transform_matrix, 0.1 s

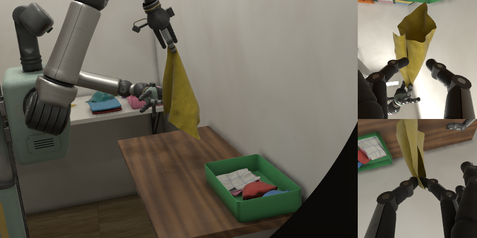R 531 52 455, 37 7 -93, 15 98 13, 0, tips 0 -6 146, 23 78 145, 0 9 148, -23 78 145. L 529 205 232, 17 -99 0, 99 17 0, 29, tips 0 24 145, 23 -102 129, 0 -22 147, -23 -102 129. Base. Camera 53 -1603 686, 27 92 -27, 95 -30 -9
right matrix: -0.915 0.154 0.372 0.531 0.193 0.979 0.069 0.052 -0.353 0.134 -0.926 0.455; gripper: 0.000; thumb: 0.000 -0.006 0.146; index: 0.023 0.078 0.145; middle: 0.000 0.009 0.148; ring: -0.023 0.078 0.145
left matrix: -0.001 0.985 0.170 0.529 0.004 0.170 -0.985 0.205 -1.000 0.000 -0.004 0.232; gripper: 0.029; thumb: 0.000 0.024 0.145; index: 0.023 -0.102 0.129; middle: 0.000 -0.022 0.147; ring: -0.023 -0.102 0.129
base: 0.000 0.000 0.000

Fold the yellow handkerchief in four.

right matrix: -0.913 0.167 0.372 0.532 0.207 0.976 0.071 0.053 -0.351 0.142 -0.925 0.455; thumb: 0.000 0.004 0.140; middle: 0.000 -0.008 0.140
left matrix: -0.002 0.985 0.175 0.529 -0.006 0.175 -0.985 0.205 -1.000 -0.003 0.005 0.232; thumb: 0.000 0.025 0.145; index: 0.023 -0.103 0.129; middle: 0.000 -0.023 0.147; ring: -0.023 -0.102 0.130
